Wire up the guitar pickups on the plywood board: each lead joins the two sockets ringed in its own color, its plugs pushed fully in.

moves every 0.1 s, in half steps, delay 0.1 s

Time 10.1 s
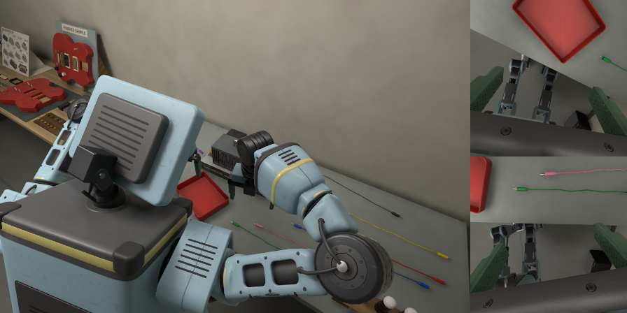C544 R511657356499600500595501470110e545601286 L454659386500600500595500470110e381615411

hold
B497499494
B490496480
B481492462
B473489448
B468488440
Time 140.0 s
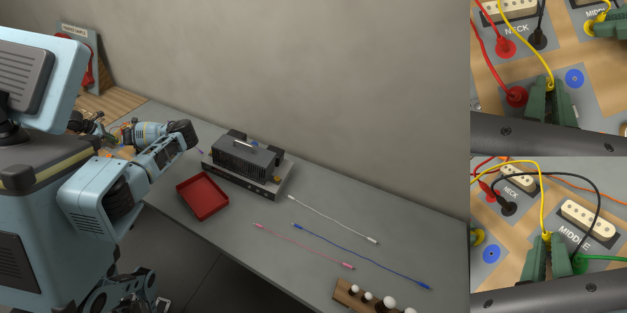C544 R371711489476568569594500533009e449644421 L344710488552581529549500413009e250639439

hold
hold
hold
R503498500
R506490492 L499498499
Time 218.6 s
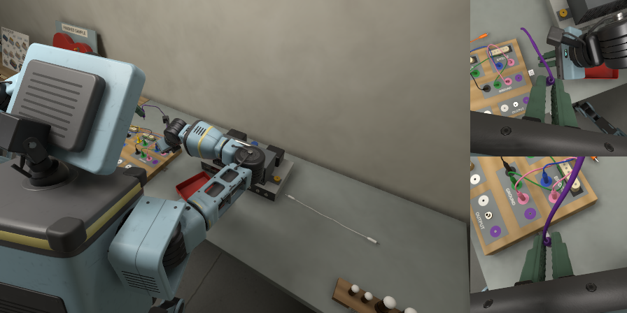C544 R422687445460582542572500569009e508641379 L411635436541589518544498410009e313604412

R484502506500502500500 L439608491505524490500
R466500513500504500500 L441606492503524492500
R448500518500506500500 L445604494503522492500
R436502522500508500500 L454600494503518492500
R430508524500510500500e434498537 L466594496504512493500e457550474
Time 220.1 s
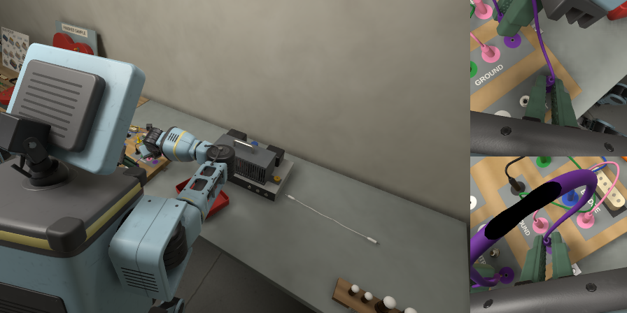C544 R400703453465582545579500562009e486649390 L388702433557582508515500401009e285643403

L499500499500500500500
hold
L500500500
R501504499501500501500 L501504499500500503500
R501510499 L502508496500500506500
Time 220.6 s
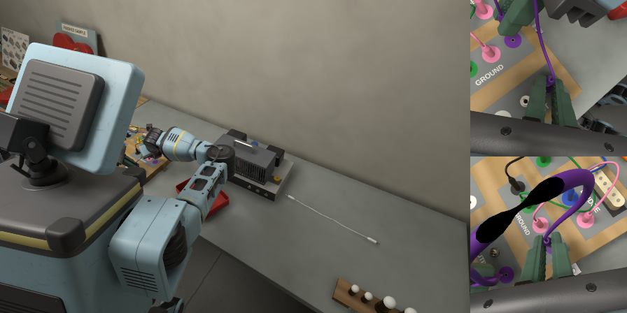C544 R400703453465582545579500562009e486648390 L388702433557582508515500401009e285643403

R501516499501500501500 L502510496500500506500
R501518499503500503500 L500512497498500504500
R501518499 L501514499
R501514499 L500512500
R500512500 L500510500
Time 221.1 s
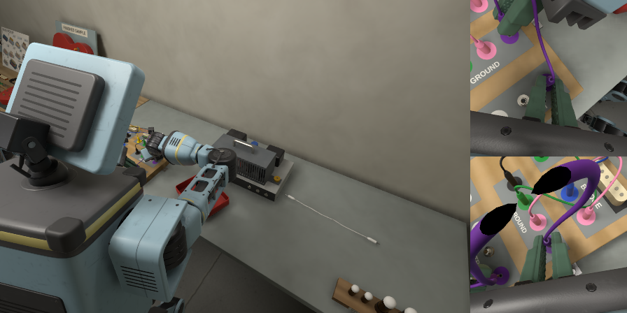C544 R400707452463581546579500562009e487652389 L389705432553584508515500401009e286644404

R500512500 L500510500
R500510500
hold
hold
R501512499 L499512499
R501520499 L497518500
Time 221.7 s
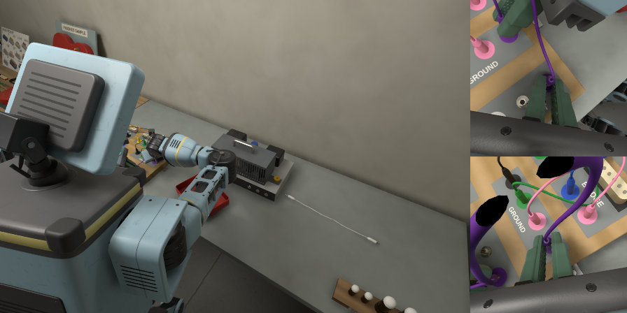C544 R400708452463580547579500562009e487653388 L389707432554584508515500401009e286645404

R501524499 L497524500
R503524497 L497524500
R503530497 L497528500
R503534497 L497532500498500504500
R503530497 L496532498
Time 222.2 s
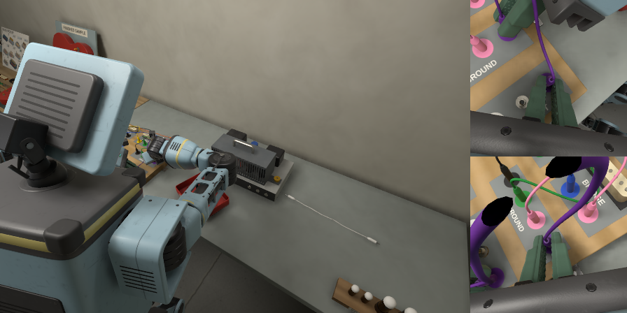C544 R400710452462579548578500562009e487655388 L389708432555583509515501401009e286646404

R503532497 L494530500
hold
hold
hold
R501518499 L497516500
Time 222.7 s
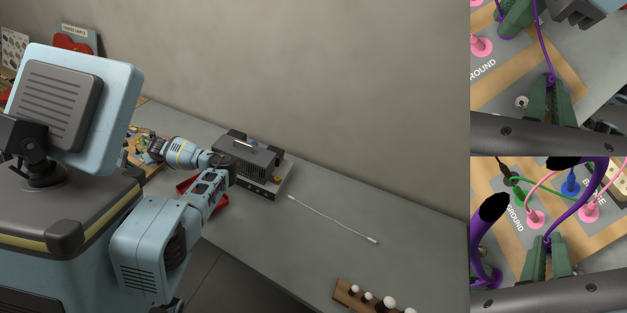C544 R400711452462579549578500562009e487655387 L389710432556582509514501401009e286647403

R501506499 L500504500
R501502499 L500502500
R501502499497500497512 L500502500498500504512
hold
hold
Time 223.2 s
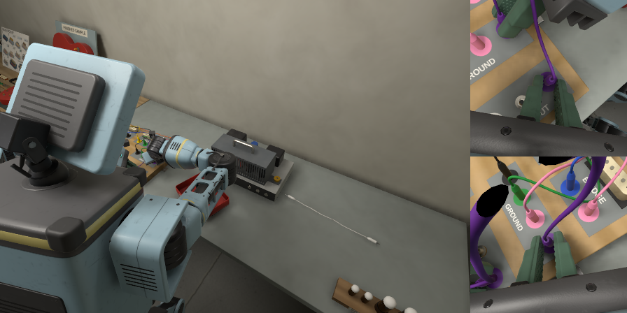C544 R400711452463580547579500562015e487655388 L389710432554584508514500401016e287647404

hold
R499500499
R503492494 L499498499
R509478486 L497496500
R515464481e527476497 L497494500
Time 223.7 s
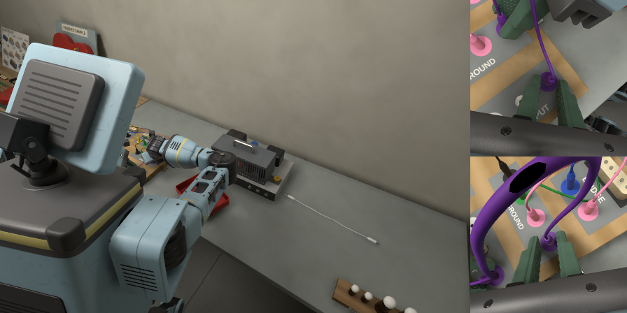C544 R401709451463581547579500562021e487654388 L388709432553584508514500401021e287646404

R519452477e531468495 L496496498e497492500
R522430474e534458493 L496494498
R524408473500500500539e536450491 L496492498
R525398474499502501500e534444490 L494494497
R526392478496504504500e532442490 L493492498
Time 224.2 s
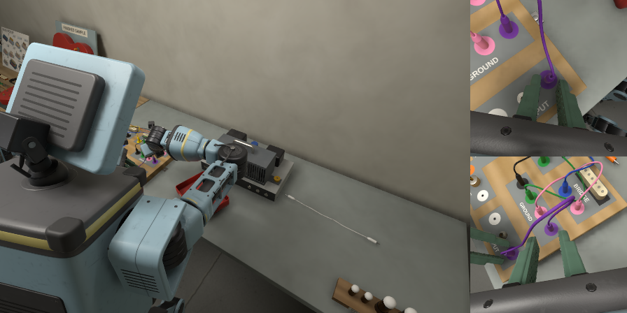C544 R406691445463580547579500562034e496644386 L387707432553584508515500401021e286644404

R529380487494508508500e532440487 L492488500
R539382489491514511500e533446483 L493490498
R561394487487528521500e551460466 L493486498
R588418483481540529500e570478449 L492486497
R613450480473548536500e582498432 L492484497
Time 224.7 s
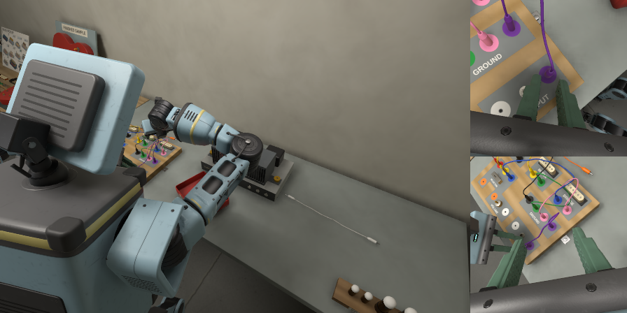C544 R419661441461579547587516546060e506630381 L385704431553584508515500401021e284643403

R622474479470552539500e586514420 L493482498
R624490478467554541500e582520412 L492478500
R627498478466554543500e576522405 L490476498
R627500478467554541500e564518405 L490474498
R627500478467554541500e555512403 L490470498
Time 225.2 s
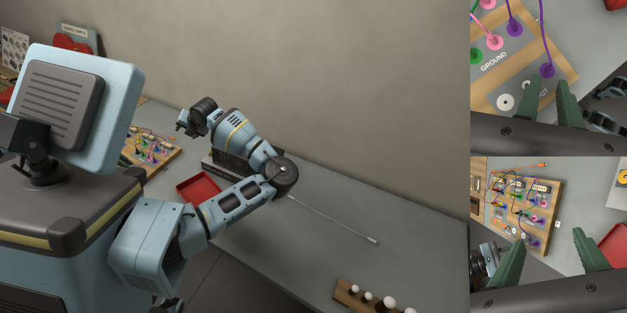C544 R452655435454576546583555492060e528633359 L383698431553584508515500401021e281640401

R627504478465552541500e544510407 L490474498
R625500479465552541500e534504414 L492468500
R625502479462552541500e525502425 L492472497500500500500
R627502478460550542500e520500430 L492470497500498500539
R627500478462550541500 L492470497
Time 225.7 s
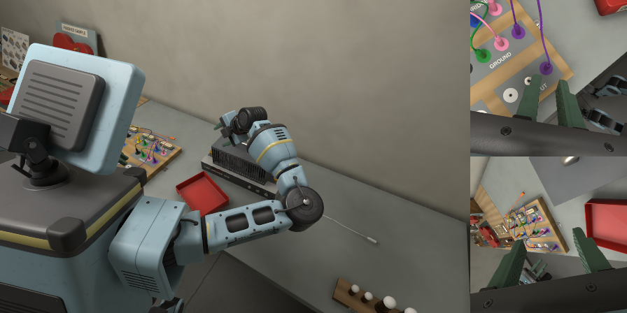C544 R486655429448572545539568438060e539635334 L380690430553584508515500401021e278637399

R628500479460550540500 L492468497500496500500
R625500479459548541500 L493470496500492500500
R625504479457548542500 L493470496501490499500
R625512479458548539500 L493470496500488497500
R624524480458546539500 L495472494500486497500
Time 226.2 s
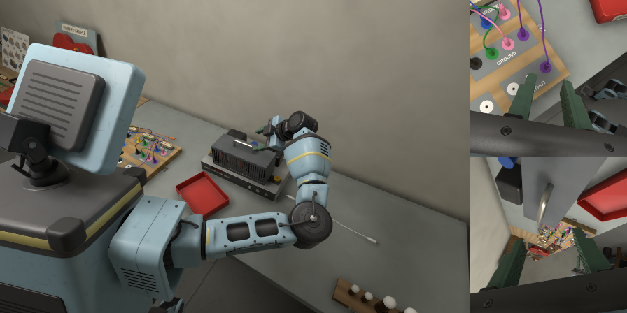C544 R521656422441568545480541411060e541635323 L378681429553584512521501402039e276634396

R610550483462540535500 L497474494500484497500
R594578486466534528500 L499478496500484497500
R567602493475524520500e496516523 L499482496500486497500
R543612496484514512500e495524524 L499484496500488497500
R526600498491510508500e494528517 L499484496500488497500
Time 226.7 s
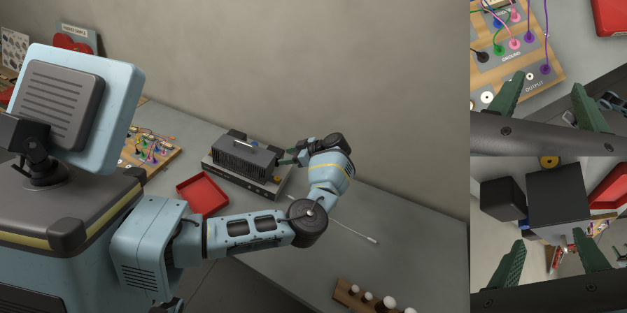C544 R546674418437564544446504416060e540638326 L377675428553582520535500406060e274632394

R516580499494508505500 L497488497501490499500
R508544500 L499492499
R503516500
hold
hold
B498498500
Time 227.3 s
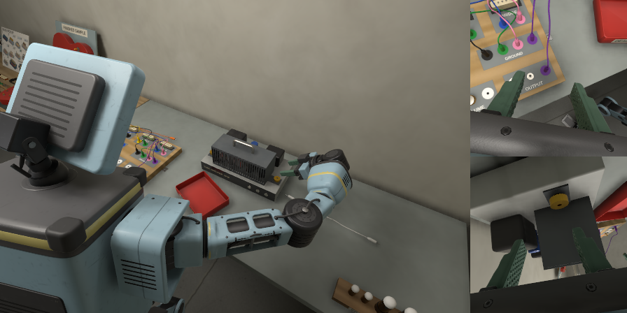C544 R549688417437564544442500418060e539643330 L377673428553582523540501408060e273631394

B492491498
B485483497
R506500495500500500500 B480478496
B480479496
B486486497
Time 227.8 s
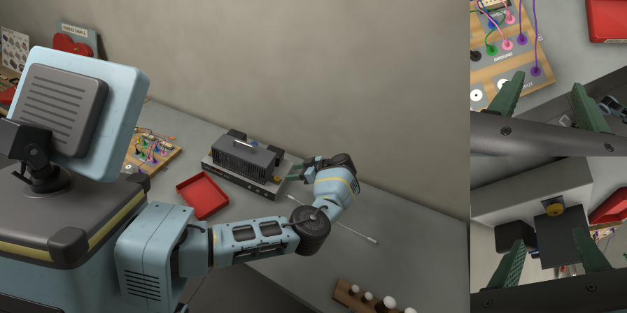C544 R553688412438564544442500419060e544643322 L381673423553582523539500408060e279631388

hold
hold
hold
hold
hold
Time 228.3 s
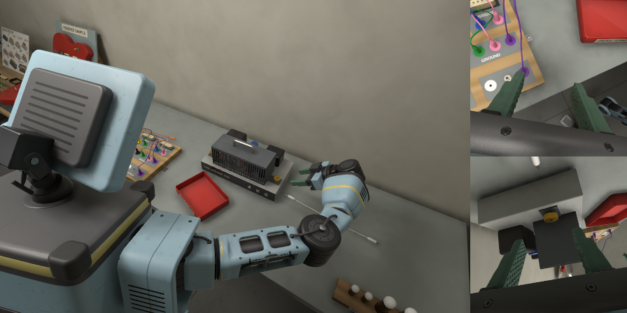C544 R557688405438564545441500419060e547643318 L386673418553582523539500408060e282631384

hold
hold
R499526501
R497554500
R497576500
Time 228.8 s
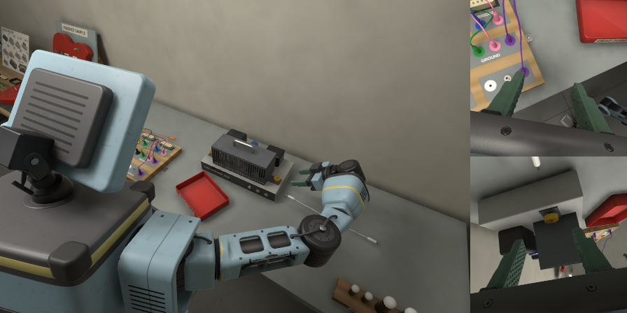C544 R558689405438564545441500419060e547644318 L386673417553582523539500408060e282631384

R499580501
R500570503
R501554501
R500530500
hold
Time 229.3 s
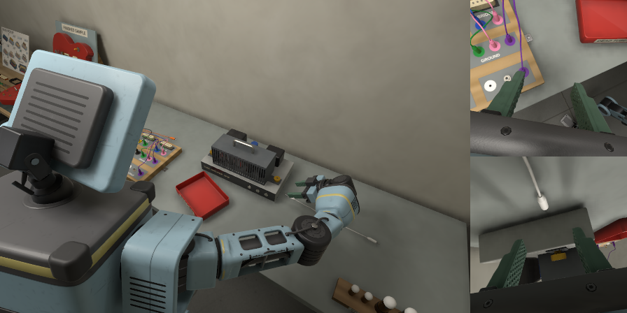C544 R557709405438564545442500419060e544652323 L386673417553582523539500408060e282631384

hold
hold
R501508499500500500462
R504518499
R504526499
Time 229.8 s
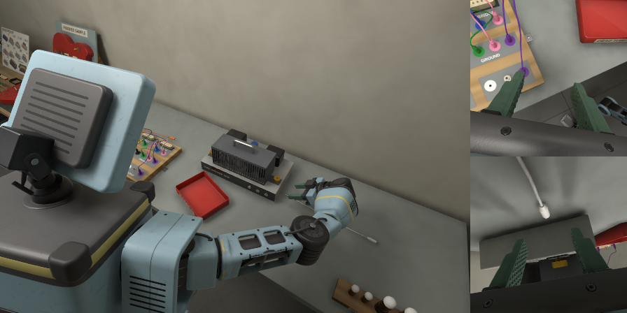C544 R557711404438564545442500419049e544653323 L386673417553582523539500408060e282631384

R504530499
R499530499500502500500
R497526500
R497520500
R496518501
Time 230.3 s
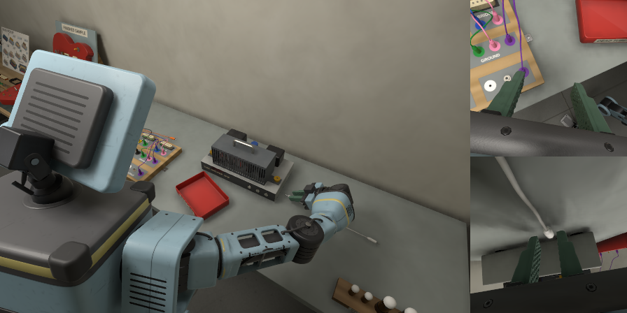C544 R558718404438564545441500419022e542657326 L386673417553582523539500408060e282631384

R497512500
hold
hold
R499506501499500499478
hold
hold
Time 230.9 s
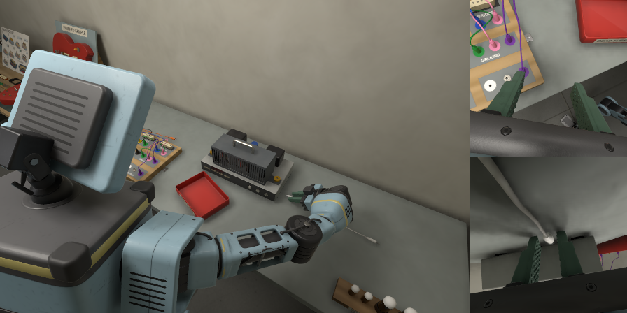C544 R557720404438564545441500419019e541658326 L386673417553582523539500408060e282631384

hold
hold
hold
R500486500 L503498500
R501460499501498499500 L503496500
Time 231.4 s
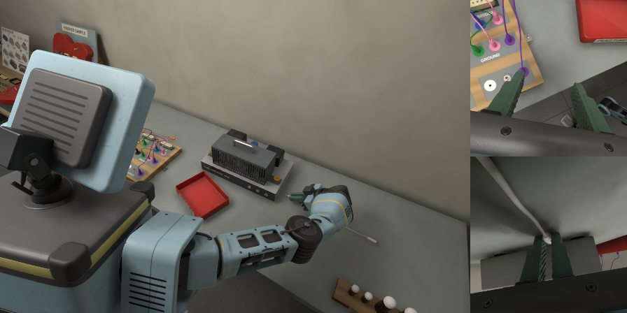C544 R557720404438564545441500419009e542658326 L386673417553582523539500408060e282631384

R506424495509492492500e522454465 L501492499
R510402488516482482500e524444458 L500494497
R519384482528470471500e521444456 L502494496
R523378481534462463500e517450460 L502496496
R526372478537458460500e513452466 L503492497
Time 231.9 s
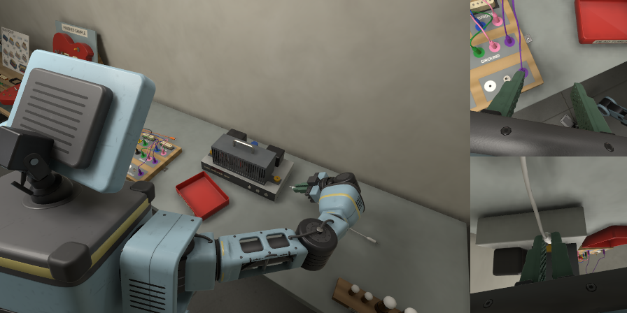C544 R559699402441567545453517413009e547647317 L386672417553582523539500408060e282630385

R528370477537454460500 L501492499
R526372478534454460500 L501492499
R526374478533454459500 L501492499
R526374478533454459500 L503492497
R526374478533452459500 L502492496
